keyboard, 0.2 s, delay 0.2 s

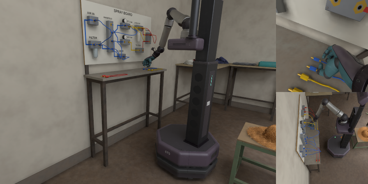R 89 187 1765, -25 92 -30, -77 0 63, 10, tips 18 29 107, 18 65 108, 6 44 74, -10 40 66, -22 39 60. Base. Camera 996, 0 25 97, 100 -2 0

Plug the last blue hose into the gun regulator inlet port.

> a10 f11 w6 q1
